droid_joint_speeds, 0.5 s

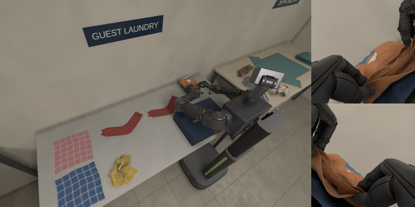R joints 29 51 -54 101 -33 -22 94, 597 -195 69, 63 25 -73, 71 19 68, 0, tips 13 31 104, 19 44 106, 3 45 108, -10 38 102, -23 39 92. L joints 69 16 -99 88 -1 -54 94, 600 -70 70, 44 -20 -88, -84 25 -48, 0, tips 20 -34 104, 18 -47 107, 3 -40 105, -11 -38 102, -23 -40 92. Torso joints 715. Base. Camera -142 821 1116, 54 -34 -77, -49 -87 5

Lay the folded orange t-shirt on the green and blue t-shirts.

[-0.01, -0.01, 0.01, -0.01, -0.01, 0.00, 0.00, 1.00, -0.001, 0.000, 0.002, 0.000, 0.000, 0.000, 0.000, 0.000, 0.000, 0.000, 0.000, 0.000, 0.000, 0.000, 0.000, 0.00, -0.01, 0.00, -0.01, 0.03, 0.00, -0.02, 1.00, 0.000, 0.000, 0.000, 0.000, 0.000, 0.000, 0.000, 0.000, 0.000, 0.000, 0.000, 0.000, 0.000, 0.000, 0.000, 0.000, 0.000, 0.000, 0.000]
